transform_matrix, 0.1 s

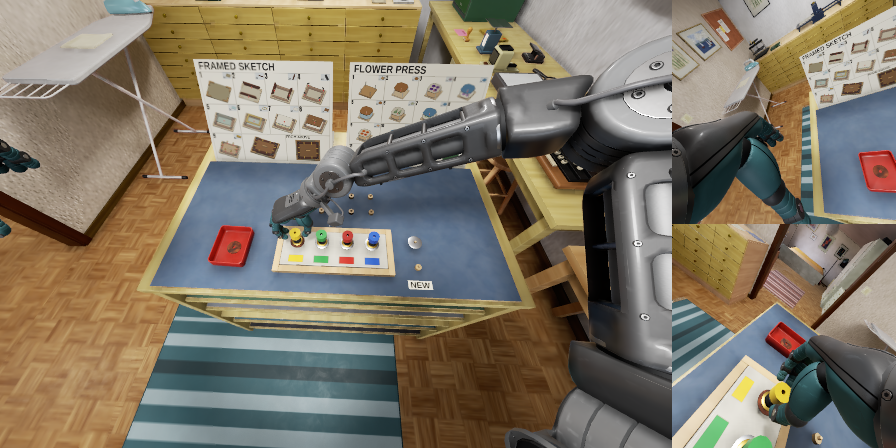R 520 -48 945, 0 0 -100, 41 91 0, 34, tips 15 22 125, 24 71 125, 6 71 126, -10 40 66. L 560 272 1213, 0 0 -100, -100 0 0, 96, tips 15 12 123, 21 -106 124, 4 -106 125, -13 -107 122. Base. Head -24 58. Camera 223 -28 1431, 49 -22 -85, -41 -91 0
right matrix: -0.913 0.408 0.001 0.520 0.408 0.913 0.004 -0.048 0.001 0.004 -1.000 0.945; gripper: 0.034; thumb: 0.015 0.022 0.125; index: 0.024 0.071 0.125; middle: 0.006 0.071 0.126; ring: -0.010 0.040 0.066
left matrix: 0.001 -1.000 0.000 0.560 -1.000 -0.001 -0.001 0.272 0.001 0.000 -1.000 1.213; gripper: 0.096; thumb: 0.015 0.012 0.123; index: 0.021 -0.106 0.124; middle: 0.004 -0.106 0.125; ring: -0.013 -0.107 0.122
base: 0.000 0.000 0.000
head: -0.421 1.010

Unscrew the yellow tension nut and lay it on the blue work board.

right matrix: -0.914 0.407 0.001 0.520 0.407 0.914 0.003 -0.048 0.001 0.003 -1.000 0.945; gripper: 0.024; thumb: 0.015 0.028 0.125; index: 0.024 0.067 0.126; middle: 0.007 0.065 0.126
